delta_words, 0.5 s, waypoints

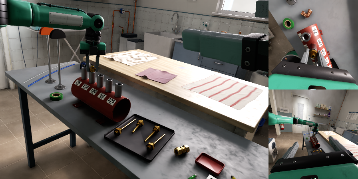R 114 9 237, -47 7 88, 82 -33 47, 110. L -164 303 890, 0 100 0, 97 0 25, 30. Camera 1291, 4 40 92, 99 -11 0

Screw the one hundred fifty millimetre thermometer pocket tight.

R near 1 tipaway 0 L left 1 near 1 cw 69 close 30
